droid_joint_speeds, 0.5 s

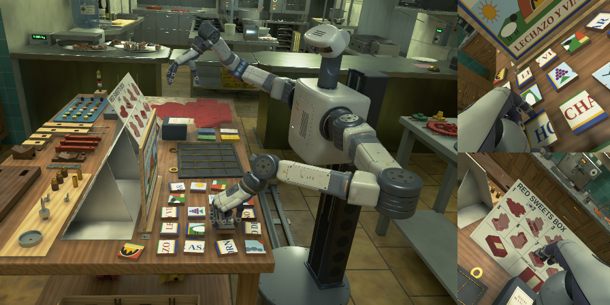R joints 97 62 -59 104 -102 97 -142, 534 -324 283, 0 0 -100, 100 0 0, 96, tips 15 -12 123, 21 106 124, 4 106 125, -13 107 122, -28 104 102. L joints 76 82 -81 123 62 -58 42, 493 333 32, 0 0 -100, -99 13 0, 31, tips 15 -15 124, 16 -77 126, 6 -43 69, -10 -40 61, -21 -40 55. Torso joints 607. Base. Camera 718 1161 667, -24 -87 -43, -97 23 6

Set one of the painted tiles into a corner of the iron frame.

[0.00, 0.00, 0.00, 0.00, 0.00, 0.00, 0.00, 0.00, 0.000, 0.000, 0.000, 0.000, 0.000, 0.000, 0.000, 0.000, 0.000, 0.000, 0.000, 0.000, 0.000, 0.000, 0.000, 0.20, -0.43, 0.00, 0.11, -0.12, -0.40, 0.45, 0.82, -0.001, 0.033, 0.007, -0.004, -0.030, 0.008, 0.000, -0.002, -0.009, 0.000, -0.001, -0.008, -0.002, -0.002, -0.005, -0.001, 0.000, 0.000, 0.000]
